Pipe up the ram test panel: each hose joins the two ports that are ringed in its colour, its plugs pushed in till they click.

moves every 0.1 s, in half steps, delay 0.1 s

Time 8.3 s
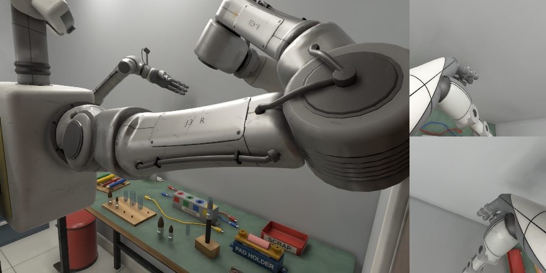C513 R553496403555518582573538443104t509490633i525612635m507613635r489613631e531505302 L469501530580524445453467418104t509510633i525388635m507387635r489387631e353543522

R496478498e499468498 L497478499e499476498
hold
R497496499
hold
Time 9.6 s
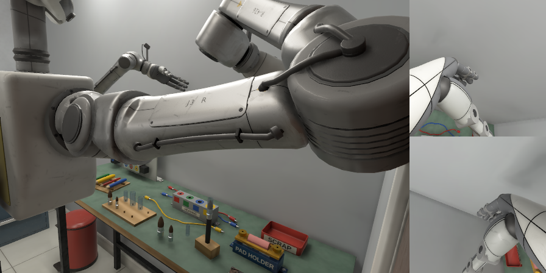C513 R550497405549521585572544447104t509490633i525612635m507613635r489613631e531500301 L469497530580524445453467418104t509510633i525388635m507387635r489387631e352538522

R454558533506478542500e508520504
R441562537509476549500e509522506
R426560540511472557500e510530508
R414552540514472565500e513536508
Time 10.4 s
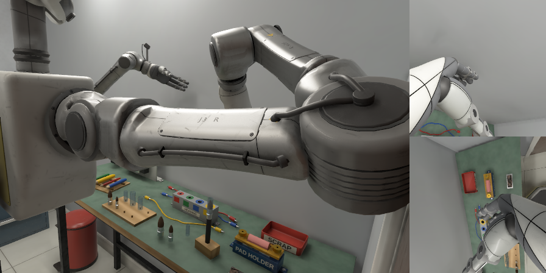C513 R520519423496523597524595478104t509490633i525612635m506613635r489613631e535512305 L469497530580524445454467418104t509510633i525388635m506387635r489387631e352538522

R409464541519486605500e519546526
R427446541516490612500e522550533
R453434545511496618500e522552541
R482430553503502620500e523550545
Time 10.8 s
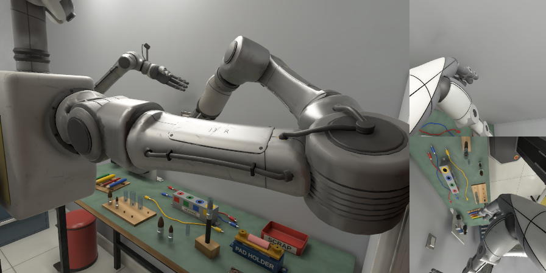C513 R500512432479500598452587490104t509490633i525612635m506613635r489613631e539521310 L469497530580524445454467418104t509510633i525388635m507387635r489387631e352538522

R511438564494508621500e524550554
R538458583486514624500e525554563
R557490601476520624500e524550568
R564532618464528615500e523546578
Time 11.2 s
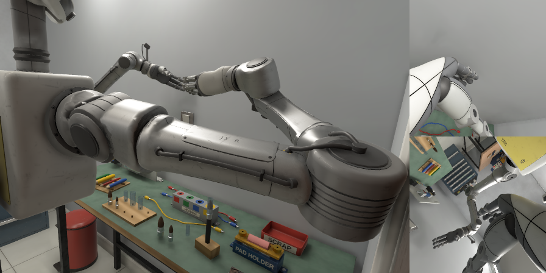C513 R502499446491490599402516493104t509490633i525612635m506613635r489613631e544529320 L469497530580524445454467418104t509510633i525388635m507387635r489387631e352538522

R554574625456534596500e521540582
R530604617453538574500
R509620600452540554500
R493622579452540536500
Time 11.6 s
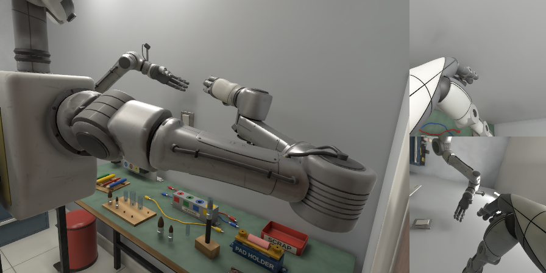C513 R514514472512523597417449522104t509490633i525612635m506613635r489613631e548537337 L469497530580525445454467418104t509510633i525388635m507387635r489387631e352538522

R484620559453538524500
R478616543454536518500
R477610527456534510500e506492578
R477604513459534503500e505482576
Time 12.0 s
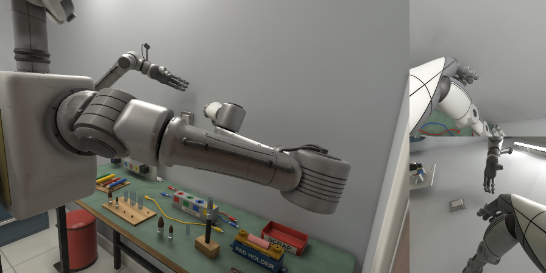C513 R513542486528557577441447561104t509490633i525612635m506613635r489613631e550539353 L469497530580524445454467418104t509510633i525388635m506387635r489387631e352538522

R481594500461534499500e503484570
R485582488465530494500e500484565
R488572479467528490500e498482562
R493560476471526488500e497482557
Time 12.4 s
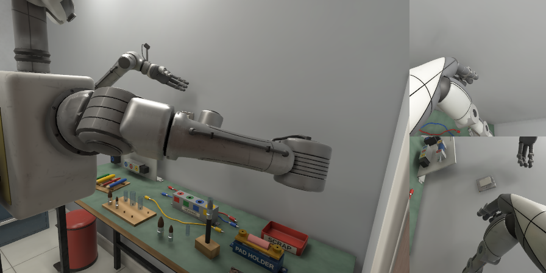C513 R510564486544575549459468585104t509490633i525612635m506613635r489613631e550537368 L469497530580524445454467418104t509510633i525388635m507387635r489387631e352538522

R498548472475524488500e495478554
R500538471478522486500e497480545
R503528472483520485500e494484542
R504520473486516486500e494486535
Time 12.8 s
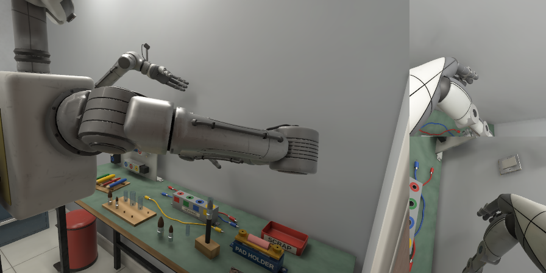C513 R511575479558577526473488596104t509490633i525612635m506613635r489613631e550533379 L469497530580524445453467418104t509510633i525388635m507387635r489387631e352538522

R505514478489512488500e494484530
R502508482492510491500
R503504486493508493500
R501502490497504495500
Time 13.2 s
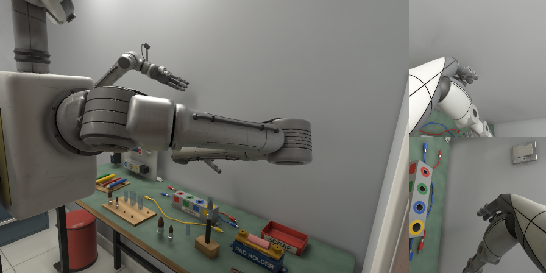C513 R512579474567573513483498598104t509490633i525612635m506613635r489613631e549530385 L469497530580524445453467418104t509510633i525388635m507387635r489387631e352538522

hold
hold
hold
hold
hold
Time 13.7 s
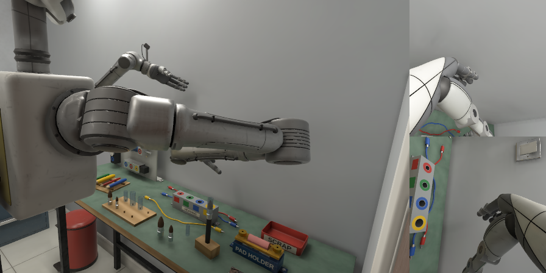C513 R513579473568572511484500599104t509490633i525612635m506613635r489613631e548530386 L469497530580524445453467418104t509510633i525388635m507387635r489387631e352538522

R499498496
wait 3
R499498498
Li498500500m499513500r500505501
Li495500500m498542489r499529498
Li493500500m499560463r499563474
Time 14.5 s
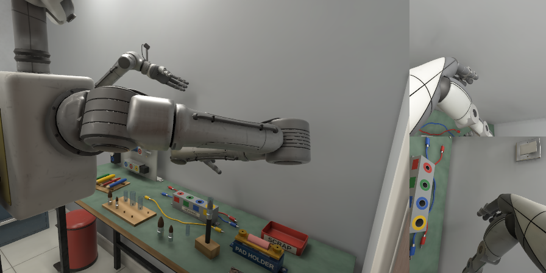C513 R513579473568572511484500599104t509490633i525612635m506613635r489613631e548530385 L469497530580524445453467418104t509510633i524387635m506391635r489388632e352538522

Li494500500m501547448r501561447
Lm502521459r505532448
Lm501504481r502506470
Lr500501491
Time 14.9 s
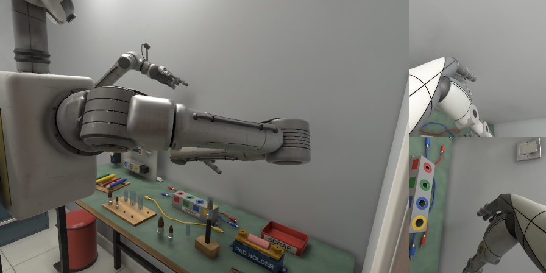C513 R513579473568572511484500599104t509490633i525612635m506613635r489613631e548530385 L469497530580524445453467418074t509510633i517388634m506452585r490457583e352538522

Lr500501495
hold
Ri498500500m499490500r500496501
Ri495500500m499463491r499475499
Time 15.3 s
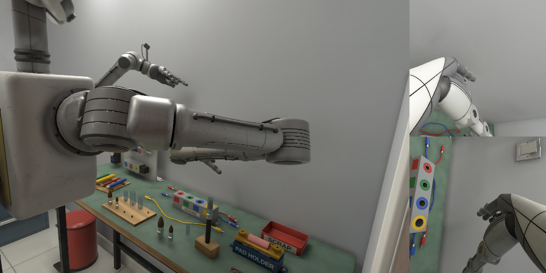C513 R513579473568572511484500599104t509490633i525612635m506613635r489613631e548530385 L469497530580524445453467418074t509510633i517388634m506453581r489457572e352538522

Ri493500500m499442467r499439478
Ri494500499m501450451r500438450
Rr502463445
Rm501493482r502491464
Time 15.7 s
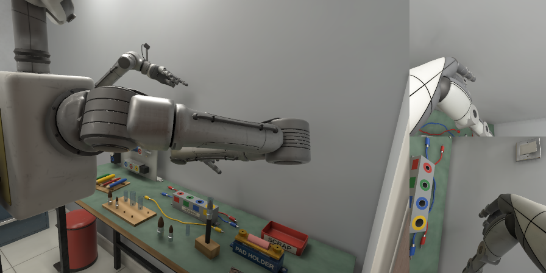C513 R513579473568572511484500599076t509490633i518611635m505554603r488552608e548530385 L469497530580524445453467418074t509510633i517388634m506453581r489457571e352538522

Rm501498492
Rm500500494r500500496
Rt501504501i500501500m500500496 Lt501496501i500507501
Rt501508501i499497500 L497502495504502502500t501492501i499510501
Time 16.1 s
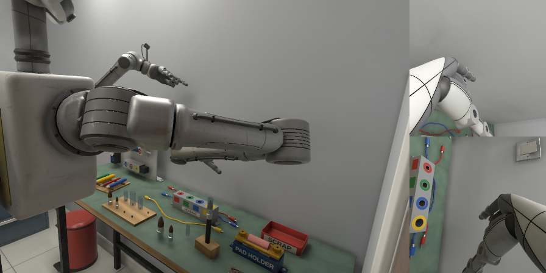C513 R513579473568572511484500599071t509490633i517608636m507547582r489543572e548530385 L469497530580524445453467418074t509510633i517388634m506453581r489457571e352538522

Rt502510501i500494500 L497510495511504505500t502490501i500512501
Rt502510500i500491500 L494518494516506509500t502490500i500511500
Rt502509500i500490499 L493526493520510513500t502491500i500511497
Rt502509497i500490496 L492532491527512516500t502491497i500510493
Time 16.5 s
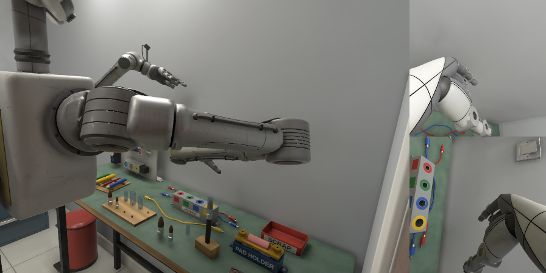C513 R513579473568572511484500599057t510501634i516601636m507547580r489543571e548530385 L468500530577531444452470417055t510499634i517402635m506453581r489457571e351537522

Rt502510494i500490493 L491536489530514516500t502490493i500509490
Rt503510490i500491490 L491538489531514518500t502490490i500509491
Rt502510491i500491492 L491536489531512518500t502491491i500509495
Rt502509494i500491495 L491536489531512518500t502491495i501510499
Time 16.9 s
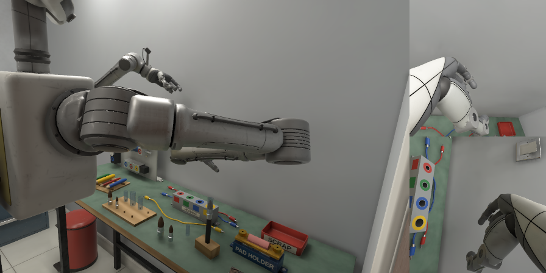C513 R513579473568572511484500599036t513514628i516586628m507547580r489543571e548530385 L466509528567551446447482417035t513486628i517416625m506453581r489457571e349535522

Rt502508497i501490498 L492538488531514518500t502491498i501505500
Rt501506499i501494499 L492538488531514518500i501505500
Ri501495500 L492540488529514519500t501495500i500504500
Rt500503500i500497500 L492538488529514519500t501496500
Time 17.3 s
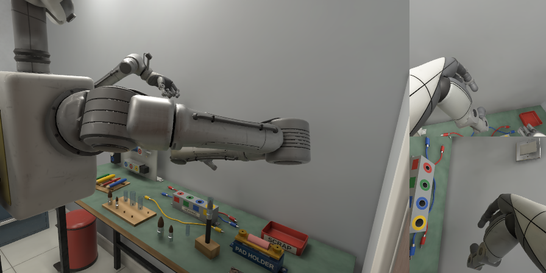C513 R513579473568572511484500599020t515524622i517575623m507547580r489543571e548530385 L464518527554571454441493420020t515475622i518425624m506453581r489457571e348533523

Rt501504500 L491538487530514516500t499502499i500503499
Rt500501499i501493498m500500499r500500499 L491538487530512516500t500496498i501508497m500500498r500499498
Rt500499500i500500501m500501500r501500500 L491540487531514518500t500498500i500501500m501500500r500499500
Rt500500501i500500501m500500501r501500500 L492540488531514518500i500498501m500500501
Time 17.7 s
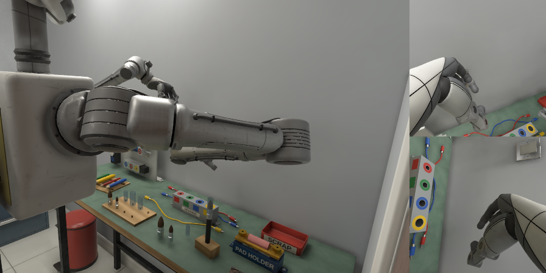C513 R513579473568572511484500599015t516528622i518571623m507547580r489543571e548530385 L462528525540586467434502425016t516473622i518430623m507453580r489457571e347531523

Rt501508499i501495498m500500499r500500499 L491540487531514518500t500499501m500500501r500500501
Rt500501500i500500499m500500501r499500500 L491540487531514518500
Rt500501500i499502500 L491542487530512516500
Rm500500501r500500501 L491542487530512516500
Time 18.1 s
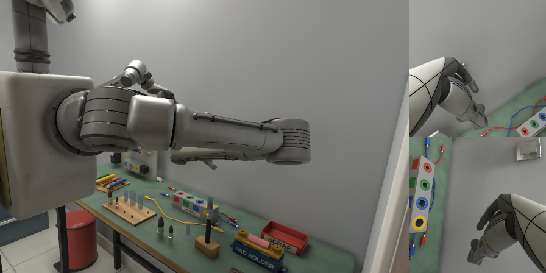C513 R513579473568572511484500599010t517532621i519568622m507547579r489543571e548530385 L460537524525596485425509434014t516470622i518428624m507453580r489456571e348531523

L491542487529514519500
L493542486529514519500
L493544486531514518500
L491544487531514518500
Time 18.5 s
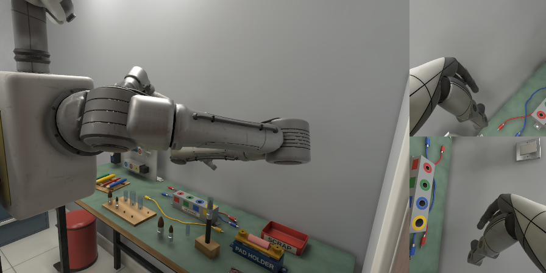C513 R513579473568572511484500599013t516530622i518572623m507547580r489543571e548530385 L457547522511599505418513444013t516470622i518428624m507453580r489456571e349532523

L490544485530514516500
L490544485530512516500
L490544485529512519500
L491544487529514519500
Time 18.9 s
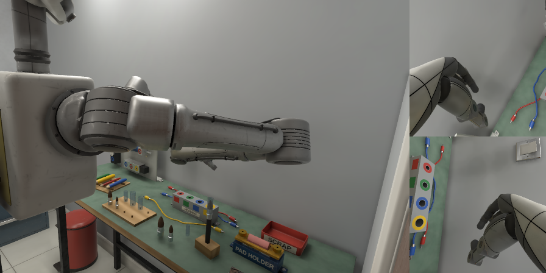C513 R513579473568572511484500599013t516530622i518572623m507547580r489543571e548530385 L455557521501596527411513456013t516470622i518428624m507453580r489456571e350535523

L491544487531514518500
L488546486531512518500
L488546486530514516500
L489546488530514516500
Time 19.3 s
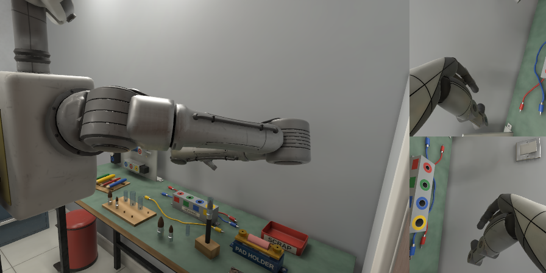C513 R513579473568572511484500599013t516530622i518572623m507547580r489543571e548530385 L453566519492587549406509467013t516470622i518428624m507453580r489456571e353539522

L489546488528512517500e515516497
L489542488525512517500
L493532490523510513500
L494522492516506509500
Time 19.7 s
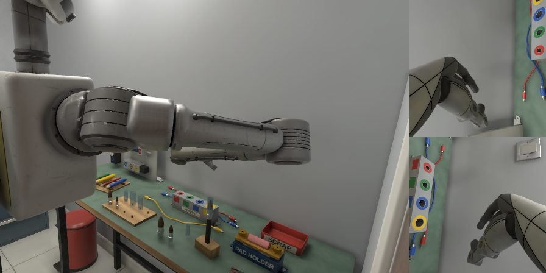C513 R513579473568572511484500599013t516530622i518572623m507547580r489543571e548530385 L451575518488573567402503478013t516470622i518428624m507453580r489456571e356543521

L495514496509504506500
L496506498
hold
hold
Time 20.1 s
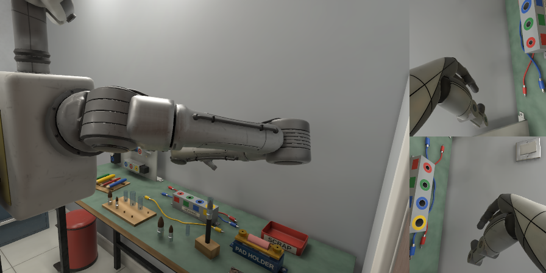C513 R513579473568572511484500599013t516530622i518572623m507547580r489543571e548530385 L450579517487567573402500482013t516470622i518428624m507453580r489456571e357545521

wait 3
L498496497
hold
hold
Re499490506
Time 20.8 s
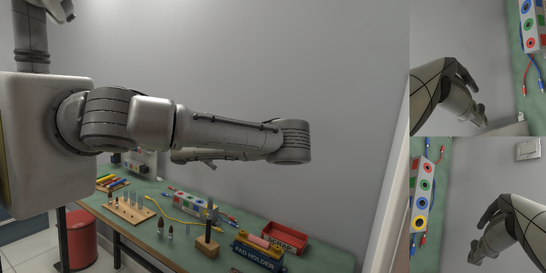C513 R513579473568572511484500599013t516530622i518572623m507547580r489543571e548530385 L450579517487567573402500482013t516470622i518428624m507453580r489456571e357545521

Re499464513
Re499434520
Re495398532
Re489396531
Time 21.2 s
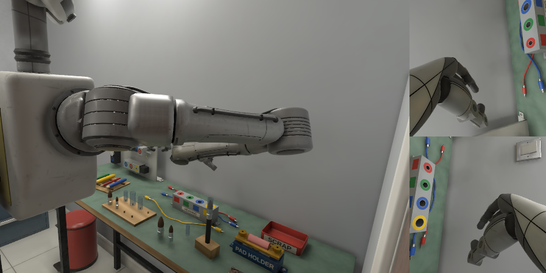C513 R513579473569572512484499599013t516530622i518572623m507547580r489543571e548524387 L450578517487567573402500482013t516470622i518428624m507453580r489456571e357545521

R498500497e480386539
Re475394538
R496498498498502501500e472414538
R499496498e468416535
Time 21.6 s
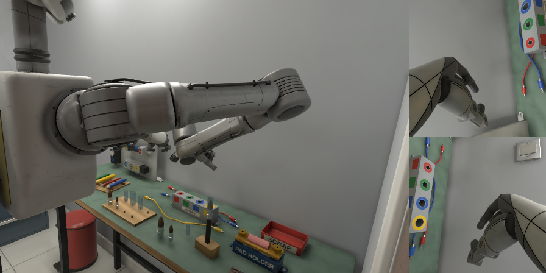C513 R513579473569572511484499599013t516530622i518572623m507547580r489543571e545503394 L450579517486567573402500482013t516470622i518428624m507453580r489456571e357545521

R499498498498500501500e462418537
Re454418540
Re450420540
R498498497e459446532
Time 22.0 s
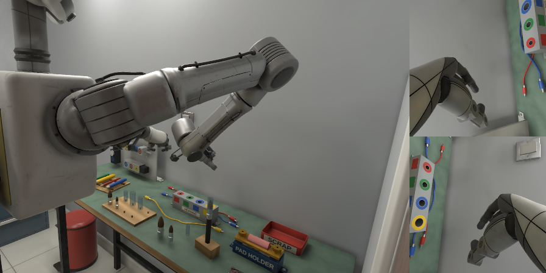C513 R513579473569572511484500599013t516530622i518572623m507547580r489543571e537486402 L450579517486567573402500482013t516470622i518428624m507453580r489456571e357544521

Re479474516
hold
hold
hold
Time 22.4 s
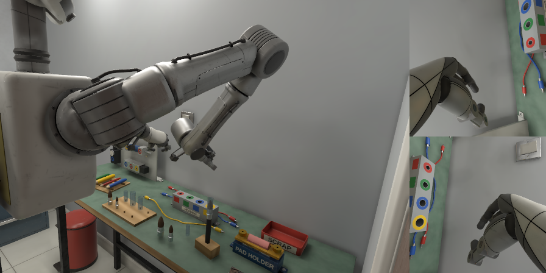C513 R513579473569572511485500599013t516530622i518572623m507547580r489543571e532478406 L450579517487567573402500482013t516470622i518428624m507453580r489456571e357545521

R500502500500504500500e503514505
R503508501501510502500e509526503
R511518502503518501500e512542511
R516526506504524502500e514556514
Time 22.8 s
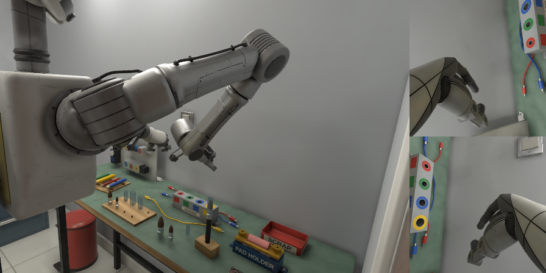C513 R513580473568573508490499599013t516530622i518572623m507547580r489543571e533480406 L450579517487567573402500482013t516470622i518428624m507453580r489456571e357545521

R519532507505530504500e519572511
R522536507505536504500e519582511
R523536506505538504500e508570519
R523536506505536504500
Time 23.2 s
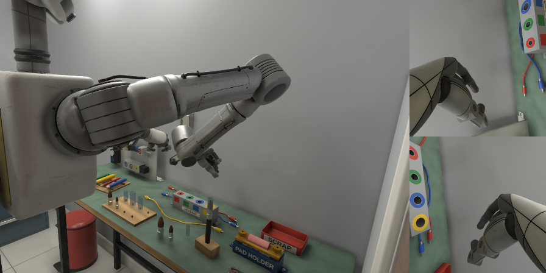C513 R518588475566575493514497599013t516530622i518572623m507547580r489543571e536494408 L450579517487567573402500482013t516470622i518428624m507453580r489456571e357545521

R522538507505536504500
R523538509504536502500
R523536509504536502500
R524536508505536504500e486536526
